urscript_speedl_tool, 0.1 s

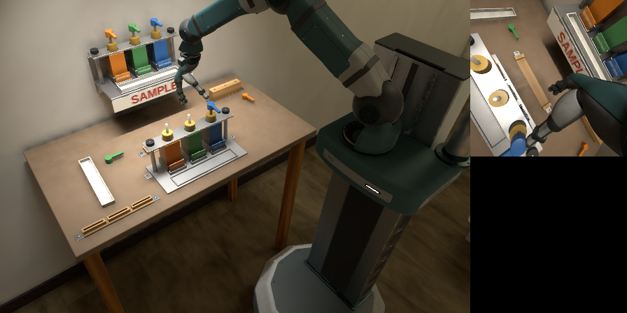R -130 700 1060, 41 87 -26, -73 49 48, 96, tips 15 -13 123, 21 105 125, 4 107 125. Base. Camera 1720, 1 67 74, 100 -2 0

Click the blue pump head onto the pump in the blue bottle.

speedl(in_tool([-0.002, 0.057, 0.076, 0.26, 0.07, 0.16]), a=5)
rq_move(0)
set_thumb([0.000, 0.000, 0.000])
set_index([0.000, 0.000, 0.000])
set_middle([0.000, 0.000, 0.000])
set_base([0.000, 0.000, 0.00])
